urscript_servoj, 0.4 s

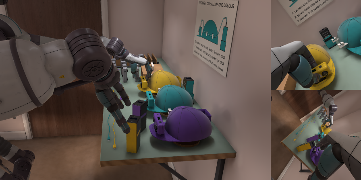R joints 113 80 -71 97 121 -70 -85, 690 -475 248, 44 1 -90, -1 100 0, 119, tips 21 -14 152, 30 130 154, 6 130 155. L joints 91 50 -61 108 35 -70 56, 834 208 106, 23 -1 -97, -97 0 -23, 21, tips 18 -39 151, 23 -80 154, 5 -80 155. Torso joints 403. Base. Camera 670 -1064 573, 9 92 -39, 100 -9 0
servoj([1.9741, 1.3995, -1.2432, 1.6857, 2.1195, -1.2304, -1.4847]) # right
rq_move(0) # right
set_thumb([0.021, -0.014, 0.152]) # right
set_index([0.030, 0.130, 0.154]) # right
set_middle([0.006, 0.130, 0.155]) # right
servoj([1.5903, 0.8647, -1.0699, 1.8806, 0.6065, -1.2147, 0.9709]) # left
rq_move(210) # left
set_thumb([0.018, -0.039, 0.151]) # left
set_index([0.023, -0.080, 0.154]) # left
set_middle([0.005, -0.080, 0.155]) # left
set_torso([0.403])
set_base([0.000, 0.000, 0.0000])

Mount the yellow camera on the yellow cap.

servoj([1.9758, 1.3882, -1.2437, 1.6749, 2.1154, -1.2343, -1.4823]) # right
servoj([1.5723, 0.8604, -1.0786, 1.8625, 0.5884, -1.1966, 0.9737]) # left
rq_move(243) # left
set_thumb([0.024, -0.070, 0.139]) # left
set_index([0.028, -0.055, 0.145]) # left
set_middle([0.006, -0.067, 0.150]) # left
set_torso([0.402])
set_base([0.000, 0.000, 0.0005])
